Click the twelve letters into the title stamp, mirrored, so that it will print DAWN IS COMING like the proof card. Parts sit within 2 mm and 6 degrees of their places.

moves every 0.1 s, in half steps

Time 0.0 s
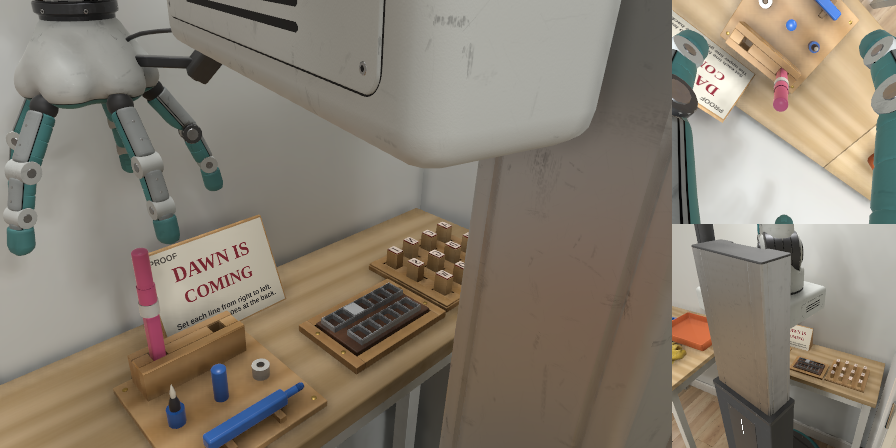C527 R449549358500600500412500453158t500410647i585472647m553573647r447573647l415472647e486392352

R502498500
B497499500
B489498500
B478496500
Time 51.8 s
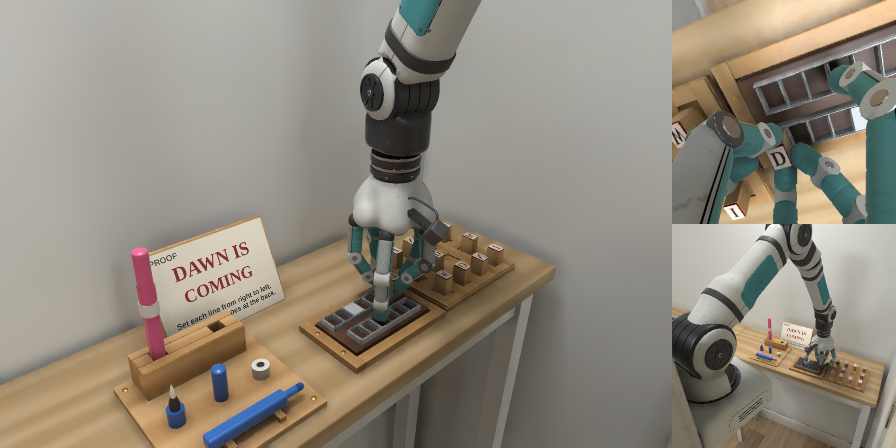C527 R517597398501600501416501554012t500485645i565478650m508509644r492513645l473491644e546452345

R504500497i518494496m498500499
R502500498i516495495m497500499
Ri516496495m496499499
Ri512497494m495498498
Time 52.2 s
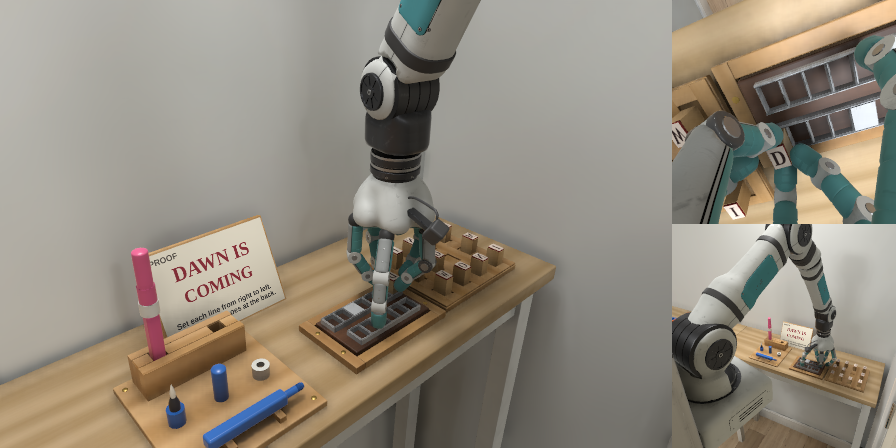C527 R517597398501600501416501554012t500485645i583473645m507510644r492513645l473491644e546452345

Ri506498497m495498498
Rt500506495i496501503m505506500r504486491l503501502
Rt500487500r496506500
R504500497t500489498i495502504m505506500l502501502
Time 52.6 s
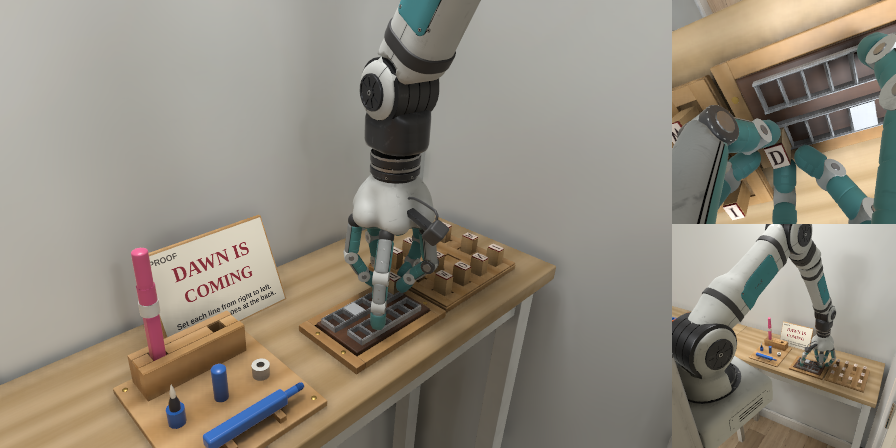C527 R517597398501600501416501554021t500479644i582473646m511514643r491514644l475492646e546452345

Rt500488498i500500501m505506499r496507499
Rt500498501i503499500m503505500r497505501
Rt500502503m502503502r499500502
Rt500504503i502500500m500501503r500498502
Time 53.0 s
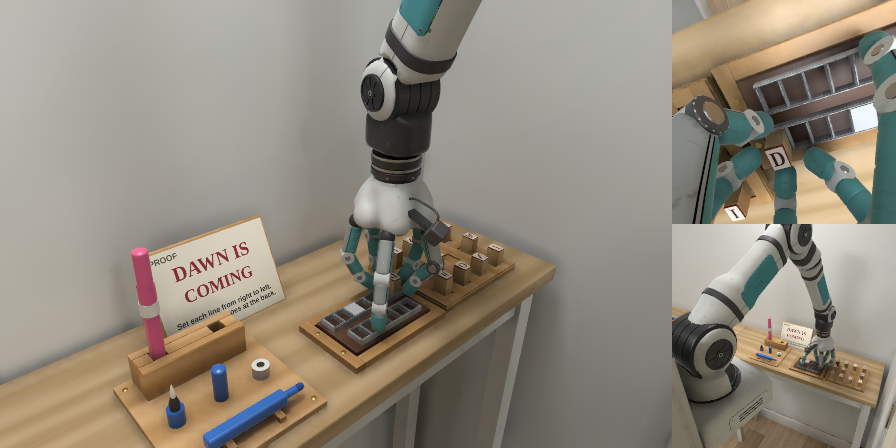C527 R518597397501600501416501554033t500474645i585472647m514519644r487519646l475492647e547452345

Ri501500500m499499502
Rm499499502
Rm499499501
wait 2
R502472500t500498500i496501500m502503500r497504500
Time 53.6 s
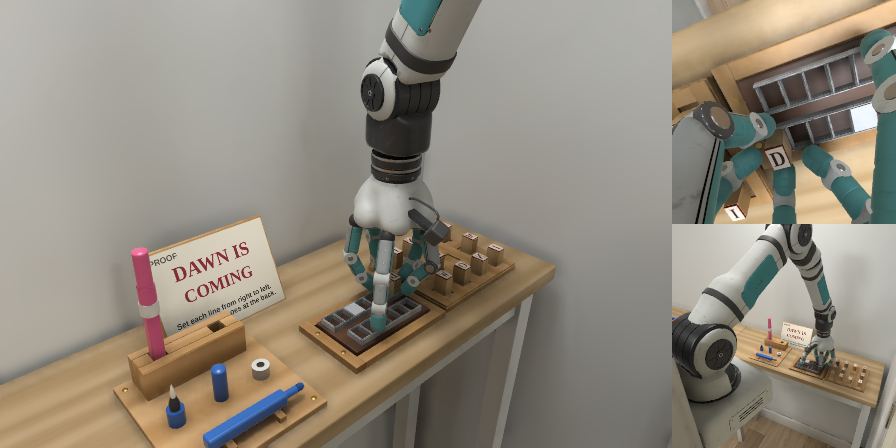C527 R518597397501600501416501554029t500476646i586472646m513518647r488517646l475492647e547451345

R505450503i493502500
R522450527i491503500
R540464555500498500500i491503500r498502501
R551480572498498502500i490503500
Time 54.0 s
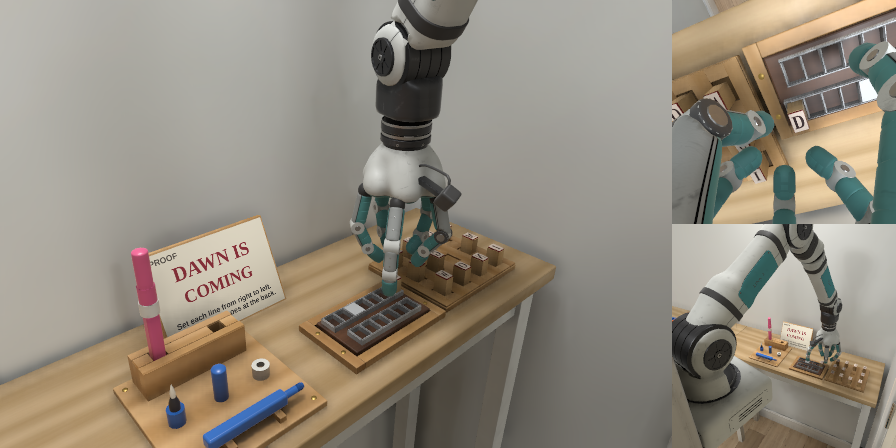C527 R522587404501600501415501553036t500474646i576475647m515521647r485521646l475492647e551447344

R553492573498498502500i490503500
R553498573500496500500i490504500
R551498574i489504500
R553500571500498500500i489504500
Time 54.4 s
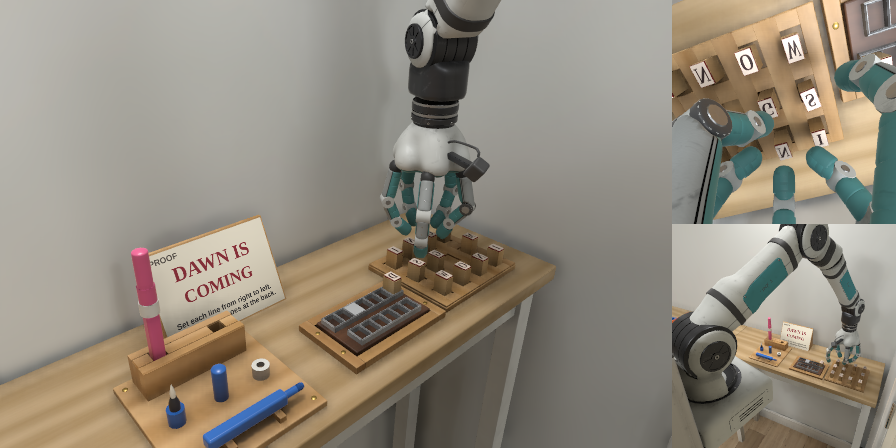C527 R533587420501600500414500551037t500474646i563480647m515521647r484522647l475492647e558453351

R551500572500498502500i489503500
R546506564502498502500i489503500
R538514551502498500500i489503500
R525522533500498500500i489504500
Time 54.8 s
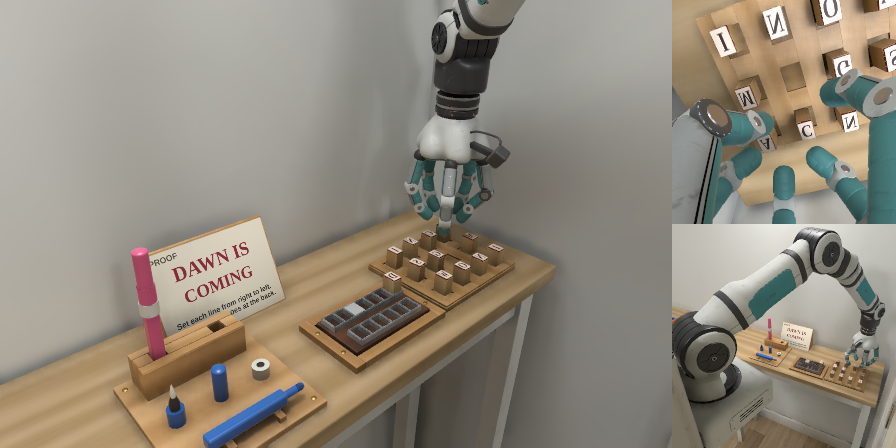C527 R543588434500600500413500550037t500474646i550484647m515521647r484522647l475492647e563462357

R513524518500498500500i489504500
R507516505i489504500
Ri489504500
Ri489504500
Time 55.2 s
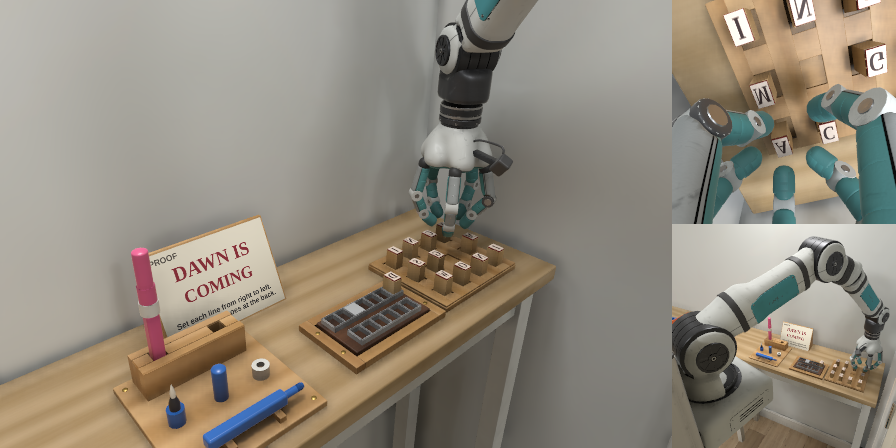C527 R544592436500600499413500549037t500474646i537488647m515521647r484522647l475492647e564466359

Ri489504500
Rt500502499i497501498m498497498r502497498l504501498
Rt500500501i495501500m500501500r500500499l500499500
Rm500501500l499499500
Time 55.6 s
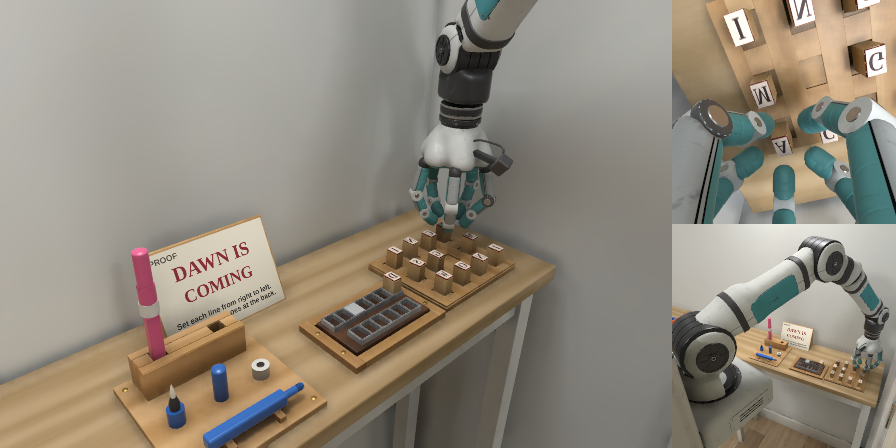C527 R544592436500600500413500549035t500474646i528491647m515520646r485520646l476492646e564466359

R500498498t500499501r499501501
Ri498501500
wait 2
R496506503t500504499i496501499m499498500r502497500l503501500
R491514507t500508500i493502500m497495501r504495500l506502501
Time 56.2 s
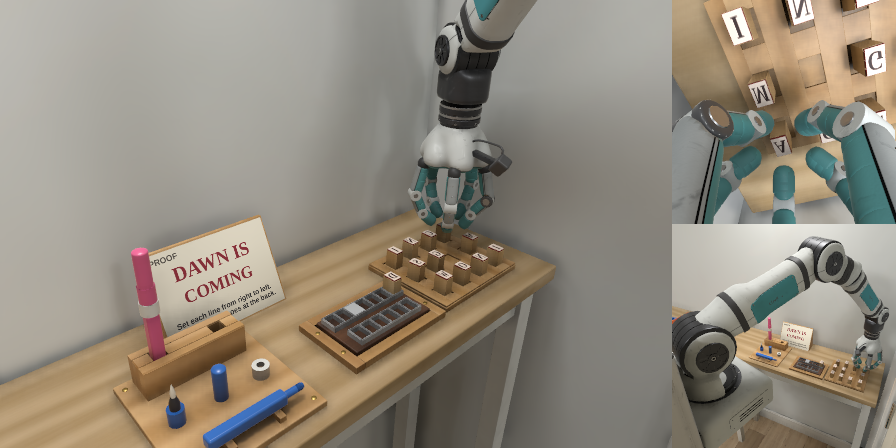C527 R544593437500600500413500549035t500475647i525492647m515521646r485521647l475492646e563467359

R493520505t500511500i490503500m495492500r506492500l509503500
R498522500i490503500m493491500r506491500l510504500
R502514498i494502500m496495500r503495500l506502500
Ri497501499r501498499l502501499
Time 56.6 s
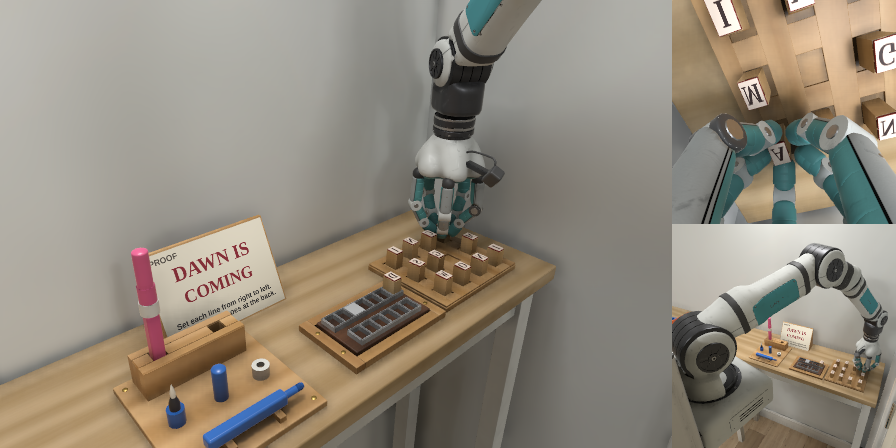C527 R543597438500600500413500549017t500484648i515495647m509513647r490515648l483494648e563470360

Rt500511494i487504492m493490492r509487491l514504491
R502498498t500520488i477507483m486481483r516477481l525508482
R500486498t500521487i477507483m486481483r516475480l526508482
R500470498t500514492i487504491m492490492r510481487l518505489
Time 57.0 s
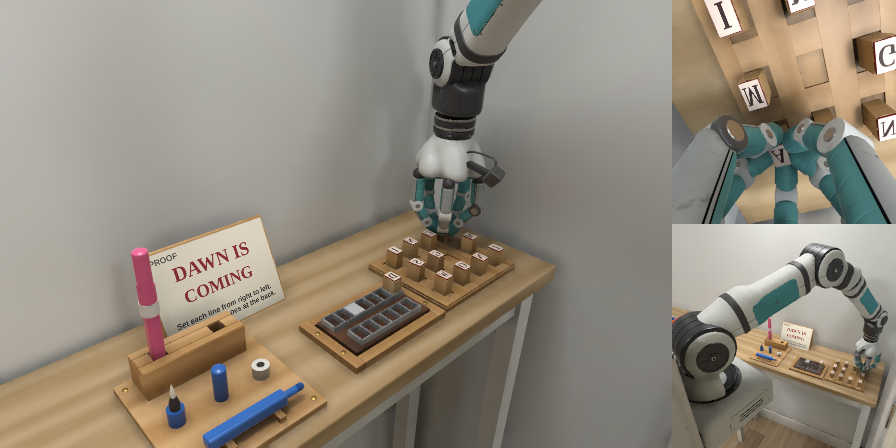C527 R543596438500600500413500549012t500486646i510497644m507509644r492514646l485496646e563470360

R499456496
R497450490r509481487
R479462467500502500500t500514491r509480487
R461478441500504498500
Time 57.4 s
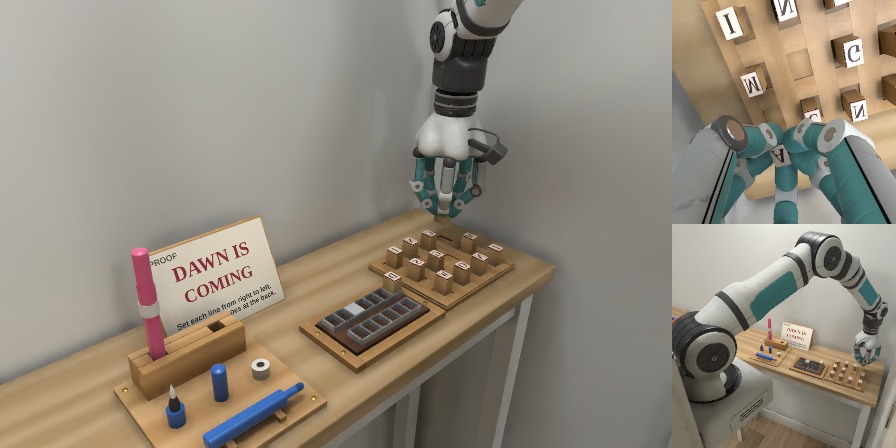C527 R541587435500600500413500550012t500485646i511497644m507509644r492514646l485496646e562462357

R450488422500504498500
R447494415t500516491i486504491m491490492r510479486l519505488
R445498415500502500500t500516490i485505490m490489491r510478485l521505487
R445498415498504500500t500517490r510477485
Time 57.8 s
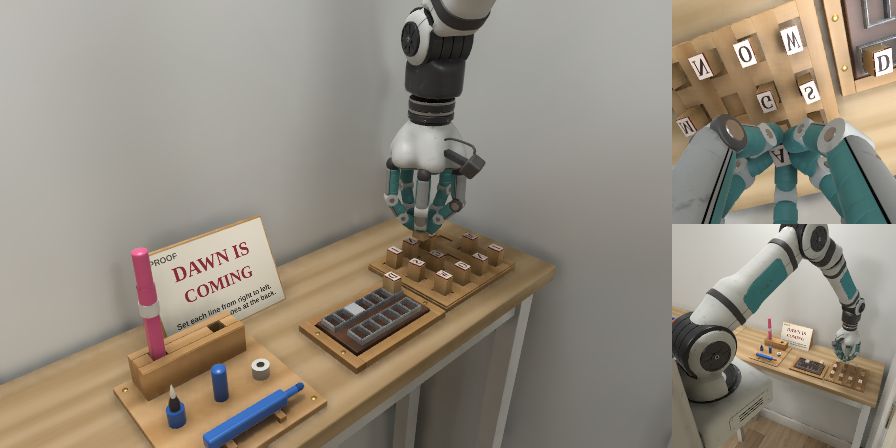C527 R529586417501600500414501552012t500485646i510497644m507509644r492514646l485495646e556452349

R448498417498504498500r510477484l521505486
R450500420
R456500432500502500500
R466502444500504500500
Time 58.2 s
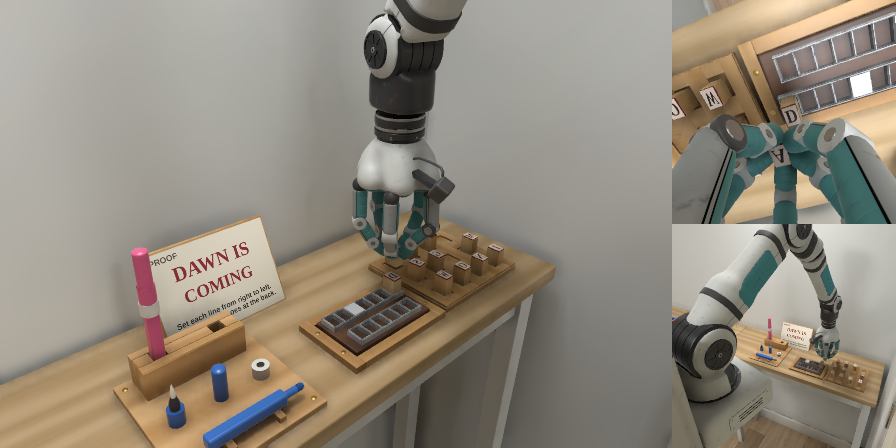C527 R518586400502600500416502554012t500485646i510497644m507509644r491514646l485495646e549446342

R478506463
R488512475498502500500
R496508488r509476484
hold
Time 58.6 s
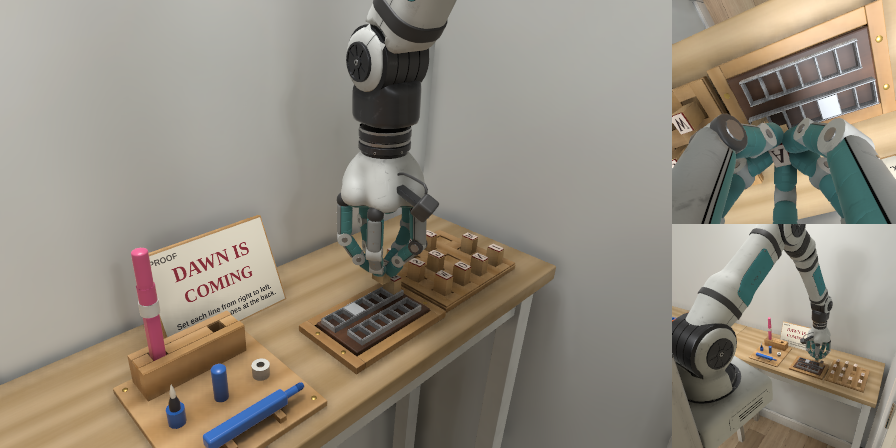C527 R514588394502600499417502555012t500485646i510497644m507509644r491514646l485495646e546446340

R502498500i486504491m491490492
hold
Ri503499499m500499500l502500497
Ri507498500l493498500
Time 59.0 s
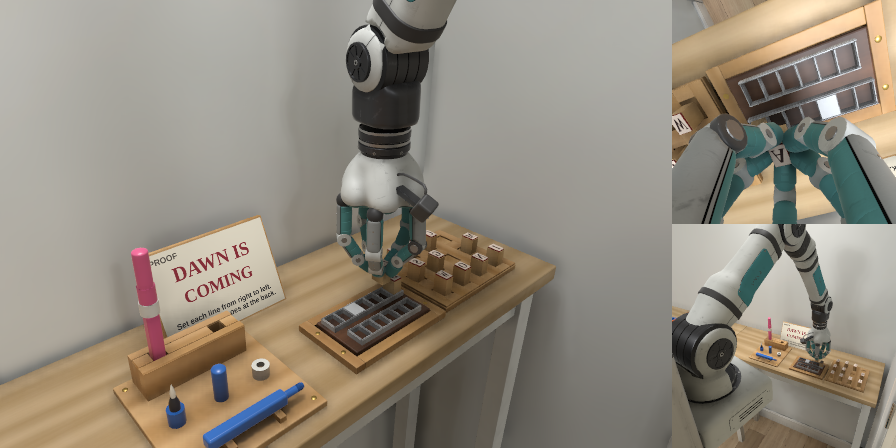C527 R514588394502600499417502555013t500485646i512496644m507510645r491514646l484495646e546446340

Ri507498500m499500499l486495504
Ri517495507m498499499l483495506
Ri517495506m497499498l483494505
Ri517494505m496498498l482494504
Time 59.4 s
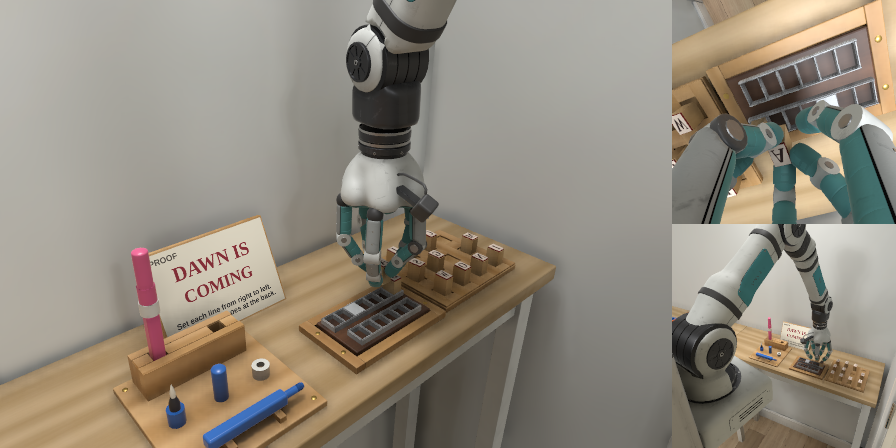C527 R514588394502600499417502555013t500485646i529491649m507510644r491513646l466489651e546446340

Ri518494504m496497497l482494503
Ri518494503m495497497l482494501
Ri518494502m495496497l482494500
Ri518494500r511477484l481494499
